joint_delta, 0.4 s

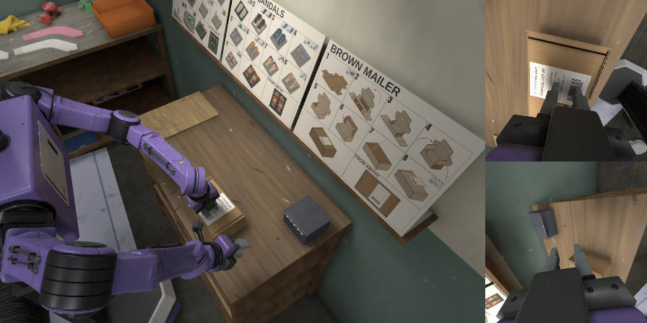R joints 144 41 -5 124 -24 24 50, 520 -317 977, 69 17 -71, -69 -16 -71, 30. L joints 59 -7 104 67 -99 -112 30, 491 -116 907, 17 4 -98, -96 -24 -18, 30. Torso joints 835. Base. Camera 375 -688 1884, 24 57 -78, 92 -40 -1

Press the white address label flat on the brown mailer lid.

R499499500501500502499500 L516514506535538462531500 B500500500
